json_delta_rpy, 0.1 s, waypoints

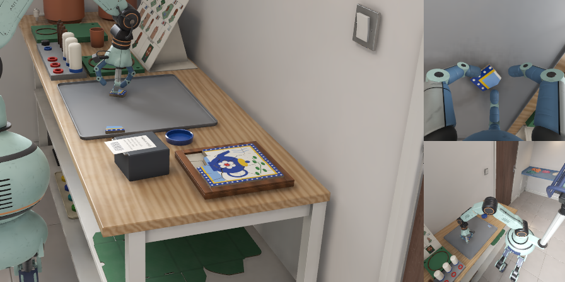R 252 -433 27, 12 16 -98, 99 -14 9, 53, tips 0 -34 135, 30 18 135, -30 17 136. Base. Camera -1803 6 813, 85 -33 -42, -34 -94 4

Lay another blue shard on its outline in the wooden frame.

{"arm": {"position": {"x": 1.7, "y": -0.4, "z": -12.8}, "rotation": {"roll": 0.0, "pitch": -0.4, "yaw": 0.0}, "thumb": {"thumb_x": 0.0, "thumb_y": 0.2, "thumb_z": 0.4}, "index": {"index_x": 0.3, "index_y": 0.1, "index_z": 0.1}, "middle": {"middle_x": -0.2, "middle_y": 0.2, "middle_z": 0.1}}, "base": {"forward": -0.3, "left": 0.0, "turn_left": 0.0}}
